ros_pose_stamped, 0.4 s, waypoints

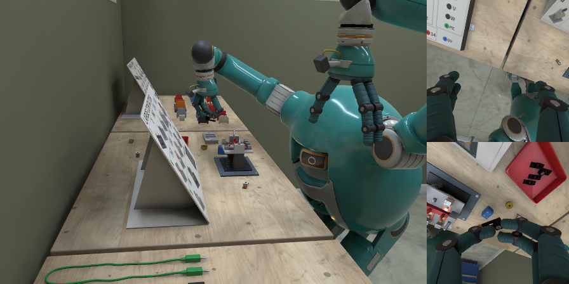R 365 -290 143, -20 -16 -97, 36 -93 8, 4, tips 0 -12 130, 12 12 131, -12 6 130. L 374 315 275, 0 0 -100, 0 -100 0, 126, tips 0 75 145, 12 -74 147, -12 -74 147. Base. Camera 862 768 443, -42 -85 -32, -90 43 3
right_pose: {position: {x: 0.3655, y: -0.2900, z: 0.1428}, orientation: {x: 0.976, y: 0.177, z: -0.112, w: 0.059}}
right_gripper: {position: 0.0045}
right_thumb: {thumb_x: 0.0000, thumb_y: -0.0121, thumb_z: 0.1296}
right_index: {index_x: 0.0115, index_y: 0.0125, index_z: 0.1308}
right_middle: {middle_x: -0.0115, middle_y: 0.0064, middle_z: 0.1297}
left_pose: {position: {x: 0.3740, y: 0.3153, z: 0.2751}, orientation: {x: -1.000, y: -0.001, z: -0.001, w: 0.000}}
left_gripper: {position: 0.1261}
left_thumb: {thumb_x: 0.0000, thumb_y: 0.0751, thumb_z: 0.1454}
left_index: {index_x: 0.0115, index_y: -0.0741, index_z: 0.1465}
left_middle: {middle_x: -0.0115, middle_y: -0.0741, middle_z: 0.1465}
base: {forward: 0.0000, left: 0.0000, turn_left: 0.000}

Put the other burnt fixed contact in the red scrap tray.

right_pose: {position: {x: 0.4274, y: -0.3463, z: 0.0954}, orientation: {x: 0.993, y: -0.012, z: -0.112, w: 0.027}}
right_gripper: {position: 0.0000}
right_thumb: {thumb_x: 0.0000, thumb_y: -0.0101, thumb_z: 0.1279}
right_index: {index_x: 0.0115, index_y: 0.0075, index_z: 0.1288}
right_middle: {middle_x: -0.0115, middle_y: 0.0065, middle_z: 0.1306}
left_pose: {position: {x: 0.3744, y: 0.3154, z: 0.2749}, orientation: {x: -1.000, y: -0.001, z: -0.001, w: -0.001}}
base: {forward: -0.0003, left: -0.0003, turn_left: 0.000}
